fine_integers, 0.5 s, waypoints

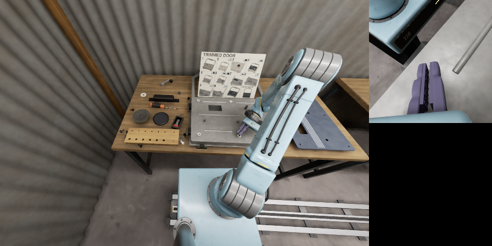R 354 -112 90, -59 64 -48, 73 68 0, 4. Base. Head 0 55. Camera 12 185 665, 57 0 -82, 0 -100 0
35363,-11240,9026,-8435,-19412,-5019,361,0,0,0,3,9607

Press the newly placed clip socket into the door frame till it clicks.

35364,-11276,7436,-8458,-19421,-5025,681,0,3,0,1,9606
